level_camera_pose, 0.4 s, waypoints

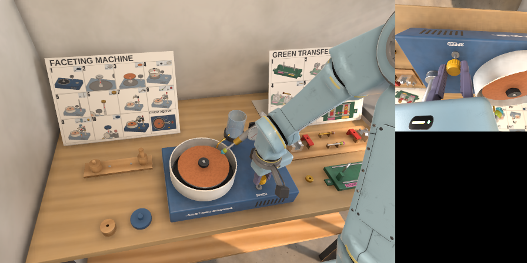R 191 577 392, 0 100 0, -90 0 -44, 25. Base. Camera 690, 3 71 70, 100 -4 0
R548644348500600500410500456025 B500500500

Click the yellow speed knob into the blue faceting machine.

R548645348500600500410500456017
